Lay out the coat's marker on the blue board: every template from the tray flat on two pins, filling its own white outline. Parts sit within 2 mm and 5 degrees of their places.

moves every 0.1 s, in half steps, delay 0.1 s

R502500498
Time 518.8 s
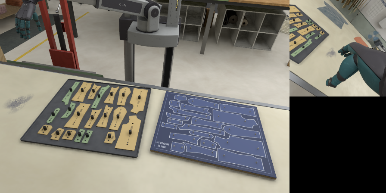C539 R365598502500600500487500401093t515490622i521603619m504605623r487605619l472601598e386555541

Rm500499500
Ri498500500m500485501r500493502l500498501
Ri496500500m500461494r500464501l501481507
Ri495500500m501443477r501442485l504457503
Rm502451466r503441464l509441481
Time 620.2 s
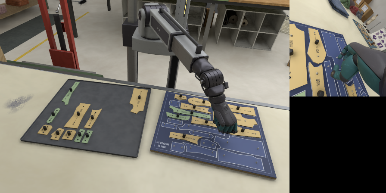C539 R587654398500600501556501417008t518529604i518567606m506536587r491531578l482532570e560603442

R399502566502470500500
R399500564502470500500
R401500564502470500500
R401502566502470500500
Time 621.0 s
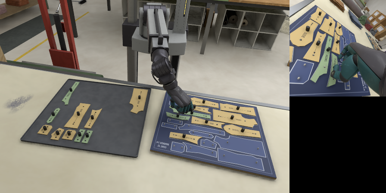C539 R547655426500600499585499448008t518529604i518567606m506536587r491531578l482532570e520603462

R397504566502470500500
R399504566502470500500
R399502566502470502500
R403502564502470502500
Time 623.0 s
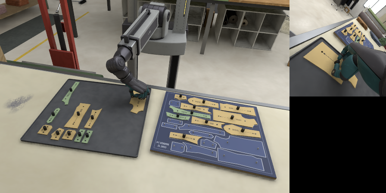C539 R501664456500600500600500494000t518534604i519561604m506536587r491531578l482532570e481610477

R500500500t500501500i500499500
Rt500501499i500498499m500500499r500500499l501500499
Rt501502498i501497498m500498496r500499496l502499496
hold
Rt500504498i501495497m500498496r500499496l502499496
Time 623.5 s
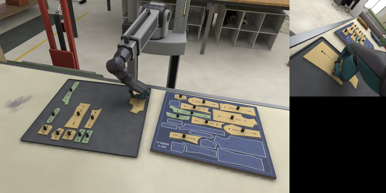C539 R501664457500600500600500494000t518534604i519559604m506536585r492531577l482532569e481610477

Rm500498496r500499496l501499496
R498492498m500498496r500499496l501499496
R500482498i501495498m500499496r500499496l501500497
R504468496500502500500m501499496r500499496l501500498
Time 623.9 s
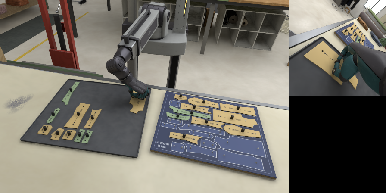C539 R501664457500600500600500494000t518535604i519559604m506533580r492530572l483530563e481610477

R509460491500506500500
R523462482500512500500m500500497r500499496l500501498
R538468473500516500500
R555476462500524500500m500500497r500500497
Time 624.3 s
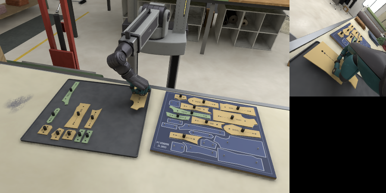C539 R503656455500600500599500490000t518536604i519559604m507532576r492529569l483530560e483604477

R567482453500530500500
R576490448500534500500
R582496444498538500500
R586500441498540500500r500501498
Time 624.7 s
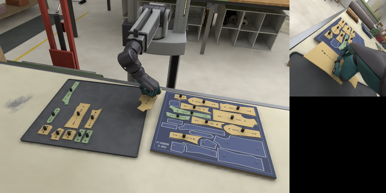C539 R516652446499600501596501470000t518536604i519559604m507532573r492529567l483531559e495601474

R586500439498540498500
R586500439498538498500
R586500441498538498500
R584500441498538500500
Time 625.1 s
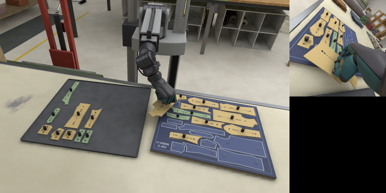C539 R534652434499600501584501445000t518536604i519559604m507532573r492529566l483531559e511601470

R586500441498540500500
R584500441498540500500
R586500439498540498500
R586500439498538500500
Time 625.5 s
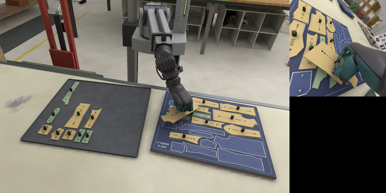C539 R552652422499600502565502424000t518536604i519559604m507532573r492529566l483531559e529600464

R584500441498538500500
R586500441498538500500
R586500441498538500500
R586500439498540500500
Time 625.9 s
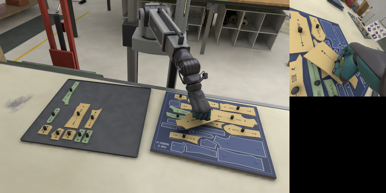C539 R570652410499600502542502409000t518536604i519559604m507532573r492529566l483531559e548601456

R584500439498540500500
R586500439498538500500
R584500443498538500500
R580500446498536500500
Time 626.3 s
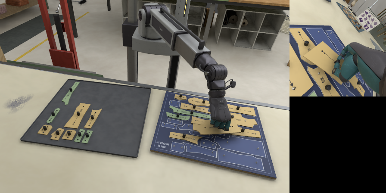C539 R588652398500600502516502401000t518536604i519559604m507532573r492529566l483531559e570601446

R572502448498532500500
R561506457498528500500
R546510468500522500500
R528518478500514500500
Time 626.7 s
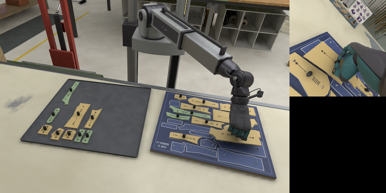C539 R603653387500600501492501400000t518536604i519559604m507532573r492529566l483531559e589601436

R519524485498508500500
R508522493
R502514498500502498500
R498506498
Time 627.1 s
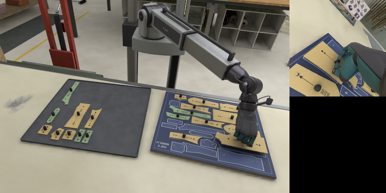C539 R608657384500600501485501401000t518536604i519559604m507532573r492529566l483531559e596605433

hold
hold
hold
R498500498500498500500
R498504496498496500500
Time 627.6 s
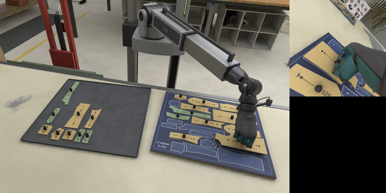C539 R608658384500600501484501401000t518536604i519559604m507532573r492529566l483531559e596606433

R498510496
R498516498
R498514498
hold
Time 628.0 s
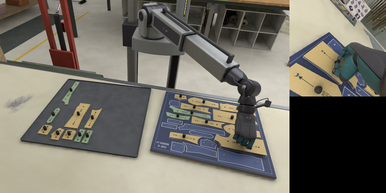C539 R608660383500600500486500401000t518536604i519559604m507532573r492529566l483531559e595608432

R498502500
R498500500
hold
hold
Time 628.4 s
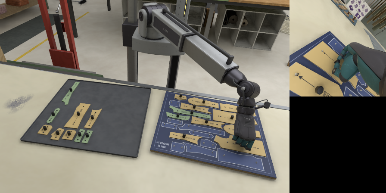C539 R608661383500600500486500401000t518536604i519559604m507532573r492529566l483531559e595609432

Rt500501499i500497498
R498500500t500500499i500500499r500499500l500500499
Rt500499500i500501500r500499500l500500499
Rt500499500r500501500l500500501
R500496498t500499500i500501500r500501500l500500501
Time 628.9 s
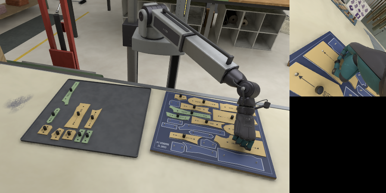C539 R608661383500600500486500401000t518535604i519560604m507532573r492529566l483531558e595609433

R500492498t500498500i500501500
R496484500t500494500i500505501m500500501
R488472501500502500500t500493502i499506501m500502507r499500505l500501504
R474472500500504500500t500496500m499502509r499500506l500501508
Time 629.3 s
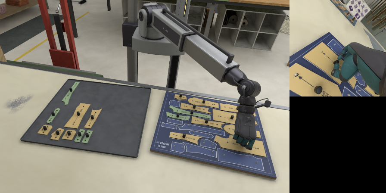C539 R608659383500600500486500401002t518530604i519564605m507532574r492530567l482531559e595608432

R456484501500506500500m499503509r499500506l500500505
R434494503500508500500t499501499m499502507r500500505l500500503
R412498505500512500500m500501503r500501503l500500505
R396500504500514500500m500501503r500502504l500501506
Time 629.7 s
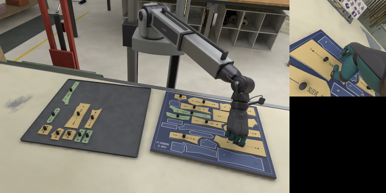C539 R597656384500600500481500402008t518528604i518567605m506535585r492529575l482531565e589605433

R386500505500516500500r500501502l500501502
R382500505500516500500r500501501l500501502
R380498505502516502500
R380500505502516502500
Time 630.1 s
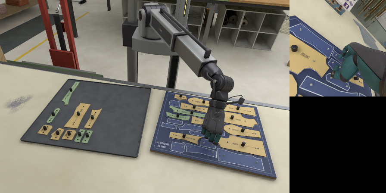C539 R574656385501600500470500405008t517529604i518567605m506536587r492531578l482532569e571605436

R380500505500516500500
R380500505500516500500
R380498505500516502500
R380500507500516502500
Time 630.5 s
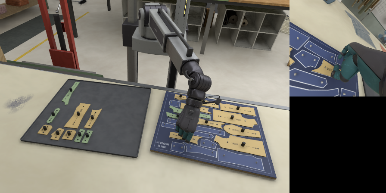C539 R549656386501600500459501409008t517529604i518567605m506536587r492532578l482532570e552604437

R380500507500516502500
R380500505500516502500
R380500505500518502500
R380500505500518500500
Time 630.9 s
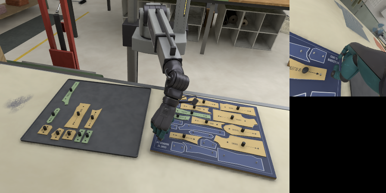C539 R524656388500600500449500414008t517529604i518567605m506536587r492532578l482532570e534604438

R382500505500516500500
R380500505500516502500
R380500505500516502500
R380500505500516502500
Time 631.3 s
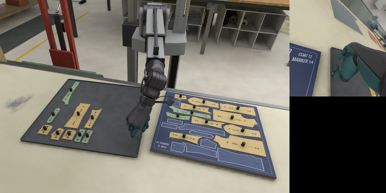C539 R500656389501600500439500421008t517529604i518567605m506536587r492532578l482532570e516604438

R382500505500516502500
R380500505500516502500
R380500505498516500500
R384500507498516500500
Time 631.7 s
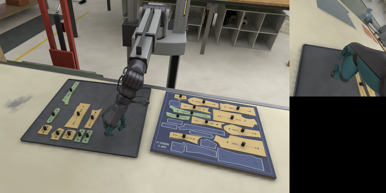C539 R475656390500600500431500428008t517529604i518567605m506536587r492532578l482532570e498604437

R392500506500516502500
R406502505500514502500
R422508502500510502500
R446514502500506500500
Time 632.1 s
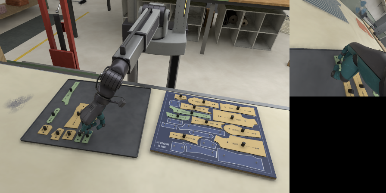C539 R454656392500600499424500436008t517529604i518567605m506536587r492532578l482532570e480605437

R464516501500506500500
R480514502
R490510501
R496506500
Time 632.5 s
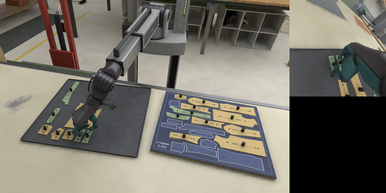C539 R447659392501600499421500438008t517529604i518567605m506536587r492532578l482532570e474607436

hold
hold
hold
R502508500t500503500i500496499
R502516500t500505500i500495499
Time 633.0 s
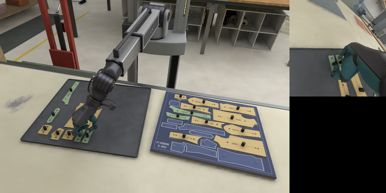C539 R447660392500600499421500438008t517529604i518567605m506536587r492532578l482532570e473608436

R502520500i500495499
R500518500i501495499
Ri501495499
R498504500t500501500i501495499
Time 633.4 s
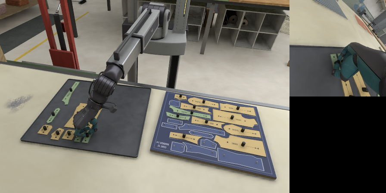C539 R447663392500600499421500438000t517534604i519561604m506536587r492532578l482532570e474611436

Rt500499500i500499500
Rt501501499i500499499m500500499r500499498l501500499
Rt501503498i500498498m500498496r500499496l501499496
hold
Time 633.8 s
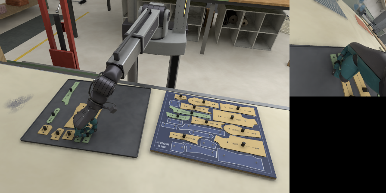C539 R447663392500600499421500438000t518534604i519559604m506536586r492531577l482532569e474611436

Rt500504498i501496498m500498496r500499496l501499496
Rm500498496r500499496l501500496
R500492498m500498496r500499496l501500496
R500482498m500499496r500499496l501500496
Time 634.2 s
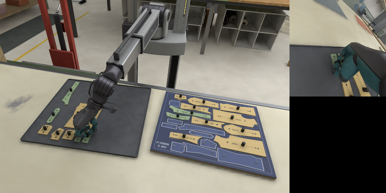C539 R447663392500600499421500438000t518536604i519559604m506533581r492530572l483531563e474611436

R506468502500498500500m500499496r500499496l501500497
R514460503500494500500r500499496
R531462508500486500500m500500497r500500496
R549470512500478500500
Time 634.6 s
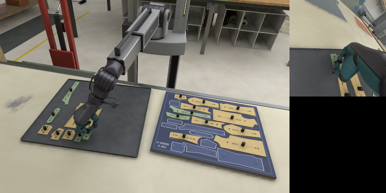C539 R449657393500600499423500436000t518536604i519559604m506532576r492529568l483531560e475606437

R569478517500468500500
R590482521502458500500m500500498r500500497
R602490524502454500500
R608498526500452498500
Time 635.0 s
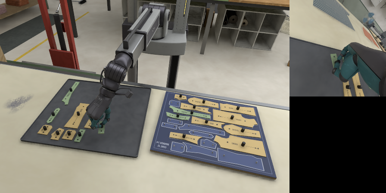C539 R465652397499600500442500419000t518536604i519559604m506532574r492529567l483531559e483602444

R612502527500448498500
R612502527502448498500
R612500527502448498500
R612500527502448498500
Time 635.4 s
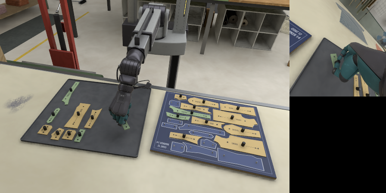C539 R488652402499600500474500403000t518536604i519559604m506532573r492529566l483531559e495601453

R612500527502448498500
R612502525502450498500
R614502527502448498500
R612502527502448498500
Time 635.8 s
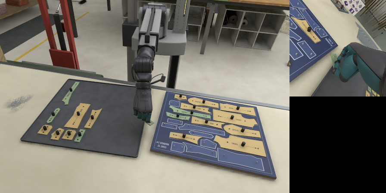C539 R512652408498600501510501401000t518536604i519559604m506532573r492529566l483531559e506601459

R604500524502452498500
R596502523502456498500
R582506520502462496500
R561512513500472496500
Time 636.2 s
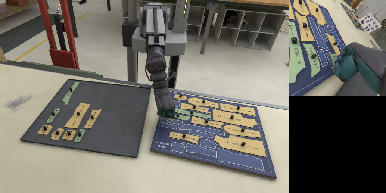C539 R533652413498600501542501409000t518536604i519559604m506532573r492529566l483531559e517601461

R541520509500480498500
R525524506502488498500
R512522503502494498500
R504516500
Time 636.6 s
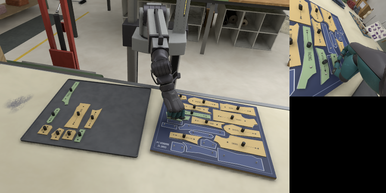C539 R541656415499600501554501416000t518536604i519559604m506532573r492529566l483531559e522604461

hold
hold
hold
R500504498500496500500
R500506496500492498500
